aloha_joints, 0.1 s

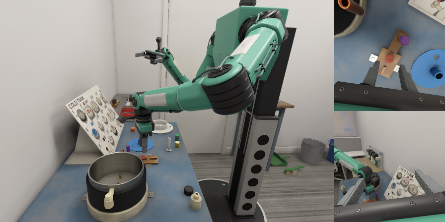R joints 16 15 -10 126 -110 62 -40, 535 -56 432, 44 89 -8, 88 -42 21, 110. L joints 54 48 -84 100 -118 74 72, 527 262 72, 0 1 -100, 32 -95 -1, 43. Torso joints 815. Base. Camera 466 941 471, -5 -95 -32, -100 4 4
[0.946, 0.841, -1.458, 1.737, -2.058, 1.298, 1.263, 0.39, 0.287, 0.256, -0.182, 2.206, -1.927, 1.082, -0.701, 1.00, 0.815, 0.000, 0.000, 0.000]

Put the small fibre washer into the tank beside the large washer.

[0.919, 0.822, -1.467, 1.695, -2.080, 1.264, 1.253, 0.39, 0.287, 0.256, -0.182, 2.206, -1.927, 1.082, -0.701, 1.00, 0.815, 0.000, 0.000, 0.000]
